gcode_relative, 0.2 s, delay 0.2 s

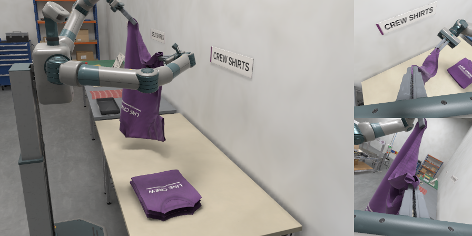R 650 7 1440, -31 95 -9, 89 33 32, 4. L 528 178 1633, 65 -23 -72, -34 -94 0, 3. Base. Camera 111 -1885 1750, 30 89 -33, 95 -32 1

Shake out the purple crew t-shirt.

T1 G91 G1 X-1.3 Y-14.7 Z9.7 A-5.5 B-0.5 C0.3 S4.8
T2 G91 G1 X-8.5 Y1.4 Z-12.6 A0.4 B0.3 C-4.5 S4.6
